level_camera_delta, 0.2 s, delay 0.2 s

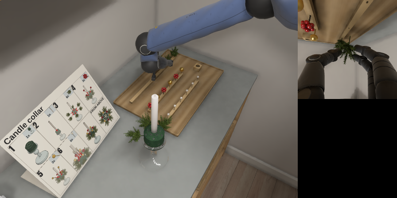R 53 793 1014, 19 56 81, -97 -2 24, 32, tips 0 -27 176, 15 28 178, -15 26 178. Base. Camera 898, 0 73 68, 100 0 0

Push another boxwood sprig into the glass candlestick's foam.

R498486493498498498485t500503499i500497499m500497499 B500500500
